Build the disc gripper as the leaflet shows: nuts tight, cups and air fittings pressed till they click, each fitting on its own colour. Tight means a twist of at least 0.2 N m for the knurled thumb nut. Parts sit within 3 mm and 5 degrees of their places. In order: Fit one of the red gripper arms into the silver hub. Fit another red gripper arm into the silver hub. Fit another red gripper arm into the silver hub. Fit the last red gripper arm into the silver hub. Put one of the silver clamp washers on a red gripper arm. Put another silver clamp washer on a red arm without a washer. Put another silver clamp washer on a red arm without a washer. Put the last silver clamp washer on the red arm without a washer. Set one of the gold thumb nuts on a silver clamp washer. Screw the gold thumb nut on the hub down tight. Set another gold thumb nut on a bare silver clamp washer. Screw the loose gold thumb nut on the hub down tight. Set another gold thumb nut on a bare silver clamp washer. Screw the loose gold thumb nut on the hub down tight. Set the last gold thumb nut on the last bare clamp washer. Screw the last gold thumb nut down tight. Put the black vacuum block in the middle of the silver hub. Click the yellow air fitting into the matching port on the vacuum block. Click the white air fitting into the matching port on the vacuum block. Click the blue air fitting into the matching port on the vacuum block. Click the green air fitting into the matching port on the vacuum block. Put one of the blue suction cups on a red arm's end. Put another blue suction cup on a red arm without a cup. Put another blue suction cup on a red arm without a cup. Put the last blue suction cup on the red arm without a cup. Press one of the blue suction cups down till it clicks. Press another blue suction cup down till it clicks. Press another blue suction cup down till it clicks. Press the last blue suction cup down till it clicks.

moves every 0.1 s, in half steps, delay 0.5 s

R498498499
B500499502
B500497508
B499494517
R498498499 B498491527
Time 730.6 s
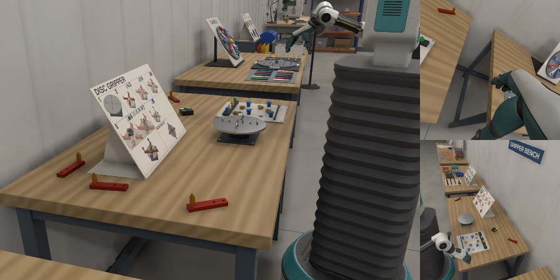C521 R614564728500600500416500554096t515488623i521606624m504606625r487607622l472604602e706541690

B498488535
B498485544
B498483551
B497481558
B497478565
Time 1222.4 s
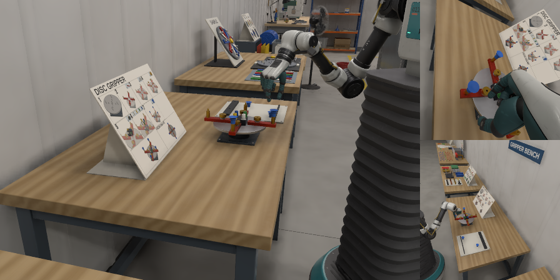C521 R562587591503600501419503441023t515520624i515574625m507543574r490540565l478539559e643579627

R462528629501558506500
R462530626502552508500
R467532625504546512500
R472534625506542513500
R479534625504536515500
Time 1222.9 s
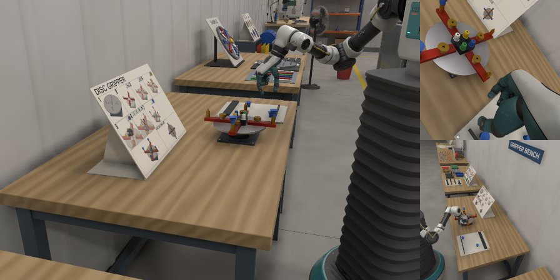C521 R560589623518598501402518491023t515520624i515574625m507543574r490540566l479539559e645557660

R487538628506532516500
R498538619507526514500
R504540602508522510500
R506546564506514506500
R504552527
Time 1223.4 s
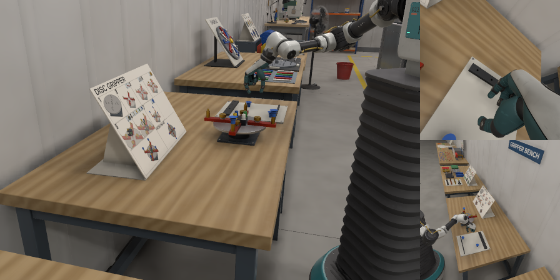C521 R551597654511599496407512534023t515520624i515574625m507543574r490540566l479539559e647541671

R502536501
R501514496
hold
hold
R501498498
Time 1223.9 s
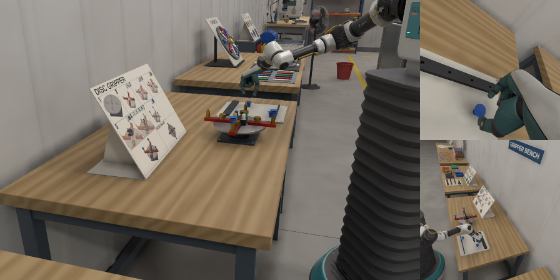C521 R549607682500600498415501553023t515520624i515574625m507543574r490540566l479539559e650541671

R501506498502500501500
R503522499
R503532499
R501530498
R499520497502500501500
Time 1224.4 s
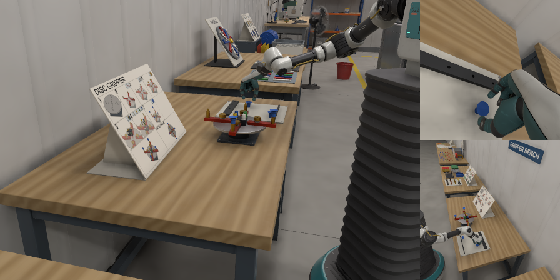C521 R549612682500600499415500553023t515520624i515574625m507543574r490540566l479539559e650548668

R501514498
R501508498
hold
hold
hold
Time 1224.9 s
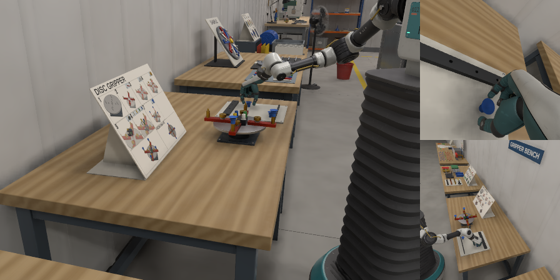C521 R549618682500600500415500553023t515520624i515574625m507543574r490540566l479539559e650553664

hold
Rt500505500i500494500
R501496498
Rt500505500i500494500
Rt500505500i500494500
Rt500504500i500494500
Rt500504500i501494500
Rt500505500i501494500
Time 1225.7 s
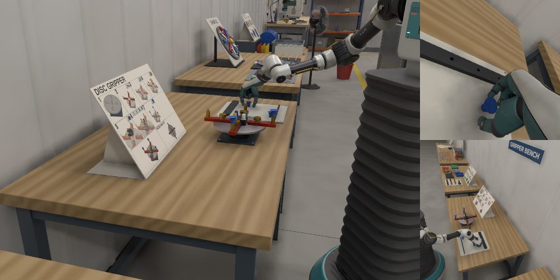C521 R549620682499600500415499553022t515520624i515572626m507543574r490540566l479539559e650555662

Rt500505500i501494500
Rt500505500i500494500
Rt500502499i500497499
Rt501507498i501493497m500500498r500500499l500500499
Rt501511497i502489496m500500497r500500497l501500497
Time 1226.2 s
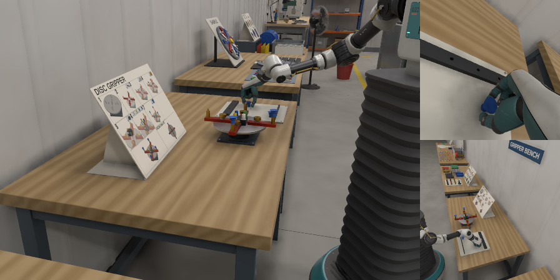C521 R549620682499600500415499553010t515528625i515563626m507543574r490540566l479539559e650555662

R501492498t501512496i502489496m500500497
R501488498t501512497m500500497r500500497
R501480498m500500497r500500497l500500498
R499474497m500500497l500500498
R499468497m500500497r500500497l500500498
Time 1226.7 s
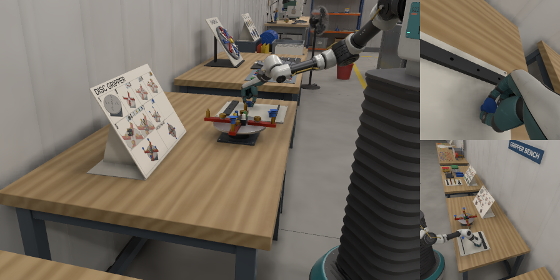C521 R549620682499600500415499553005t515531624i516558626m507543574r490540566l479539559e650555662

R502470497m500500497l501501498
R502478497m500500497r500501497l500501498
R501488498
Rm500500497r500501498l500501498
hold
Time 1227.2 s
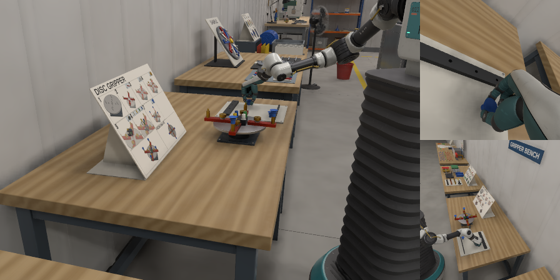C521 R549617683499600500415499553002t515533624i516557625m507544569r490540561l479540555e650553664

hold
R496470488501500498500m500501499r499501499l500501499
R491442474
R475420447504502498500
R463420422507506497500
